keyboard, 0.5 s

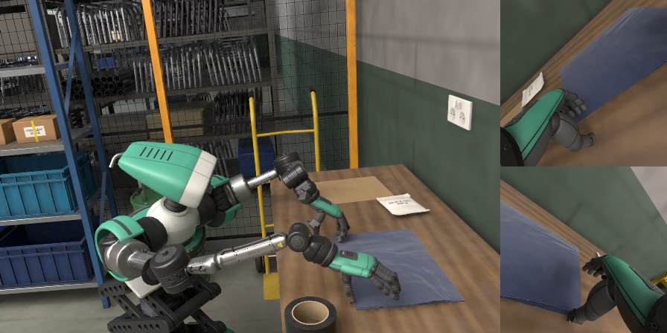R 227 611 838, 31 95 -8, 92 -32 -22, 85, tips 15 -3 124, 21 97 126, 4 97 125, -12 98 122, -27 94 107. L 179 622 1140, -7 100 1, -100 -7 2, 47, tips 15 -16 124, 21 -78 125, 4 -78 125, -12 -79 122, -28 -81 109. Camera 642, -3 31 95, 100 10 0

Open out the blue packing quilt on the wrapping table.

R> thumb 0 -1 1 L> a8 f2 w24
